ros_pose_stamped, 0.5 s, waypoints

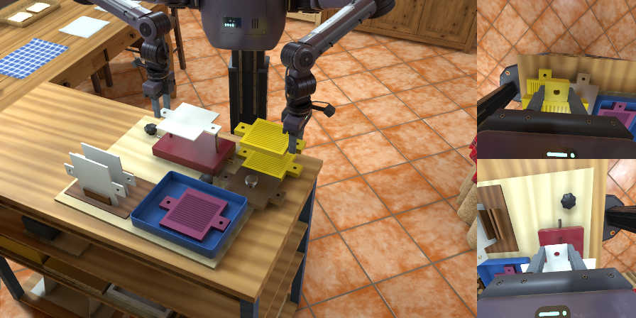R 393 -233 171, 3 -2 -100, -93 35 -4, 43. L 515 200 163, 0 0 -100, 94 -35 0, 44. Base. Camera 1584 166 1052, -74 -10 -67, -11 99 -2
right_pose: {position: {x: 0.3935, y: -0.2332, z: 0.1710}, orientation: {x: -0.568, y: 0.823, z: -0.018, w: 0.008}}
right_gripper: {position: 0.0431}
left_pose: {position: {x: 0.5152, y: 0.2001, z: 0.1634}, orientation: {x: -0.821, y: -0.571, z: 0.001, w: 0.003}}
left_gripper: {position: 0.0437}
base: {forward: 0.0000, left: 0.0000, turn_left: 0.000}

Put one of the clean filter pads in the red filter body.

right_pose: {position: {x: 0.3864, y: -0.2240, z: 0.1630}, orientation: {x: -0.568, y: 0.823, z: -0.002, w: 0.001}}
right_gripper: {position: 0.0324}
left_pose: {position: {x: 0.5151, y: 0.1992, z: 0.1640}, orientation: {x: -0.823, y: -0.568, z: 0.001, w: 0.000}}
left_gripper: {position: 0.0327}
base: {forward: 0.0001, left: 0.0002, turn_left: 0.000}
